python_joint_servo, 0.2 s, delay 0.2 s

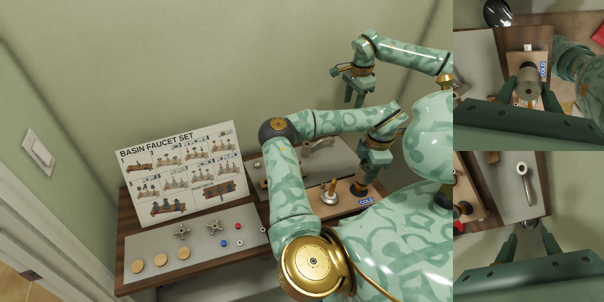R joints 118 24 -98 67 -115 118 -88, 595 -172 1079, 1 0 -100, 100 1 1, 49. L joints 110 -4 -91 96 -113 105 -38, 363 -100 996, 0 0 -100, -97 26 0, 50. Torso joints 281. Base. Camera -97 381 1675, 71 -9 -70, -23 -97 -10
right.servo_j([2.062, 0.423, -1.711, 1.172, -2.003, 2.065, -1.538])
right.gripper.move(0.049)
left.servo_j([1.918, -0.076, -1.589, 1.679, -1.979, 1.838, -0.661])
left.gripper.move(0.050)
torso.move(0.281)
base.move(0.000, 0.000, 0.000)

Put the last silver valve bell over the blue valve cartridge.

left.servo_j([1.881, -0.067, -1.618, 1.700, -2.004, 1.803, -0.635])
left.gripper.move(0.045)
